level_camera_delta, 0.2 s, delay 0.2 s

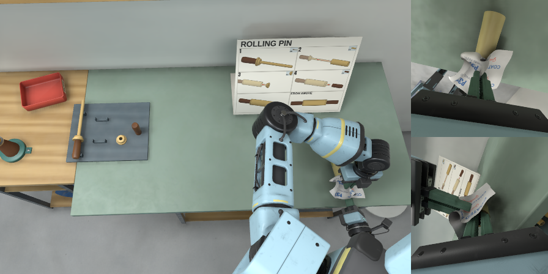R 486 1057 223, -8 18 98, 58 81 -10, 7. L 485 1026 235, 3 98 -18, 100 -1 8, 4. Base. Camera 1097, 0 93 37, 100 0 0

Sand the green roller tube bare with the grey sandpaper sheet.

R502499502498501508515 L496516566498500501503 B500500500
